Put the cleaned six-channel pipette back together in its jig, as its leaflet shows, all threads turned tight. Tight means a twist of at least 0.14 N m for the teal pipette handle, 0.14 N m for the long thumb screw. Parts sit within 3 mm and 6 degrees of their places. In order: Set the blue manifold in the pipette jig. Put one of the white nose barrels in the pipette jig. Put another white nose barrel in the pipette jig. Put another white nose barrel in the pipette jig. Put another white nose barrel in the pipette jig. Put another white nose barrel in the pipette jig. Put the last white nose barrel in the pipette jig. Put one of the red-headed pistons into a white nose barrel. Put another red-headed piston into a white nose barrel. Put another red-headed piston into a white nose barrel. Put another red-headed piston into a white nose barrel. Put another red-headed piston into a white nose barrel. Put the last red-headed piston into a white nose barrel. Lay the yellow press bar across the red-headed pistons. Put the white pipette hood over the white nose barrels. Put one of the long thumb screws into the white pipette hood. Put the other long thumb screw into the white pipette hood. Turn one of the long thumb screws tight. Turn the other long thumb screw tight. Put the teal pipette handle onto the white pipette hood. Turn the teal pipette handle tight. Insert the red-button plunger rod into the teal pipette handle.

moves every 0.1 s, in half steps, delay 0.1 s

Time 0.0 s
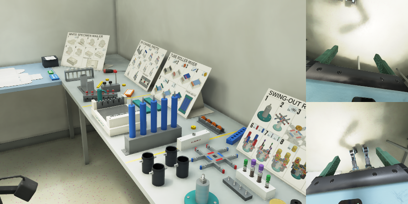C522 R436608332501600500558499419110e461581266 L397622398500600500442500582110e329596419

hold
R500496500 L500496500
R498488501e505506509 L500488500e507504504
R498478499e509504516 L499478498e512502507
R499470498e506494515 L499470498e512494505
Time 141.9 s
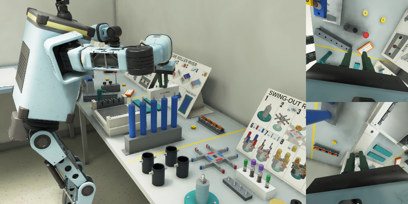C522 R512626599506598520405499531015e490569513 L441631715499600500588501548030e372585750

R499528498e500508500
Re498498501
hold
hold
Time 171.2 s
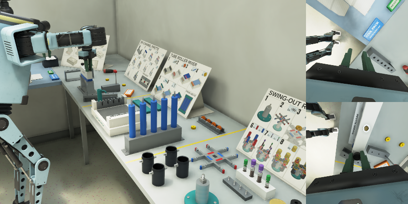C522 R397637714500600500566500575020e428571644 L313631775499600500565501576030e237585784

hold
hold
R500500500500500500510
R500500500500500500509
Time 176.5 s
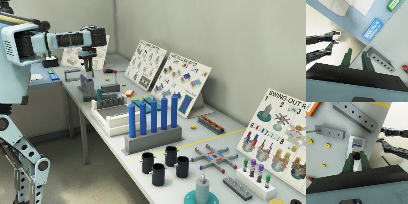C522 R397636714500600500425500434020e428571644 L313632775499600500565501576030e237585784

R500500500500614500500
R500500500500612500500e498494501
R500500500499612498500
R501500502499614498500
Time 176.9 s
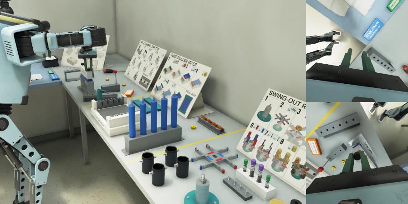C522 R397636714500600500401500513020e428571644 L313631775499600500565501576030e237585784

R501502502500614500500
R500500500500614500500e500496500
R500500500499614498500
R500500500499612498500
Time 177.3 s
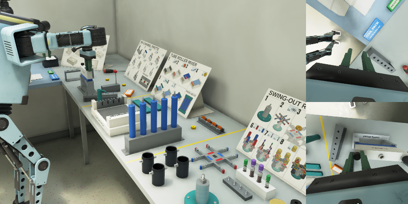C522 R397636714500600500445500584020e428570644 L313632775499600500565501576030e237585784

R502500499499612498500
R502500499500614500500e500494500
R502500499500614500500
R500500500499614498500
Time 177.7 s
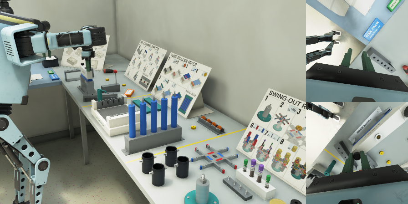C522 R397636714499600500527500596020e428570644 L313632775499600500565501576030e237585784

R500500500499606498500
R500500500500566500500
R502500499500524500500
hold
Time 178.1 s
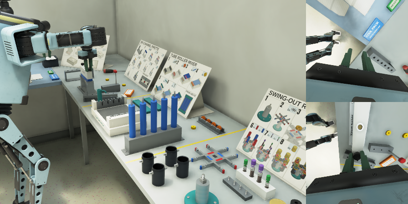C522 R397636714500600500570500571020e428570644 L313631775499600500565501576030e237585784

hold
R500500500500500500510
R500500500500500500509
hold
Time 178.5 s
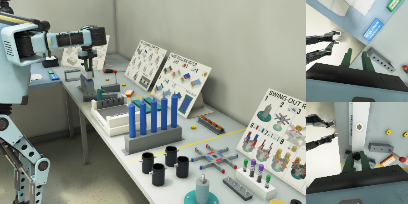C522 R397636714500600500571500571029e428571644 L313631775499600500565501576030e237585784

R500500500
R500500500500490500500
R500500500500452500500
R500500500500412500500e500496500
